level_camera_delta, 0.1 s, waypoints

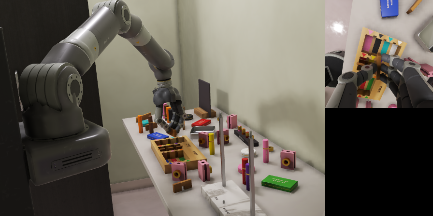R -3 481 1582, 6 100 3, 89 -7 46, 4, tips 0 -15 176, 30 13 178, 0 12 178, -30 12 178. Base. Camera 593, -2 24 97, 100 8 0

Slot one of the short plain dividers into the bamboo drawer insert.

R477507518500518500496t500519491i500491496m500488495r500490496
